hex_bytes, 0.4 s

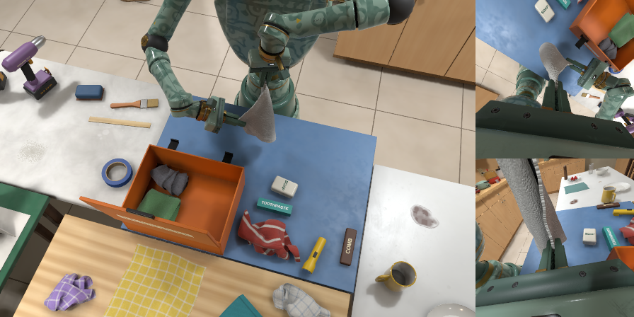R -8 1163 767, 92 39 -7, -8 0 -100, 3. L 58 985 791, -11 99 0, -98 -11 -15, 3. Base. Camera 1368, -2 88 48, 100 2 0

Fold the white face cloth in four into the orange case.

81E7976E47D069C827FFF7FF7B17FA8CA829AF1FFF800800800
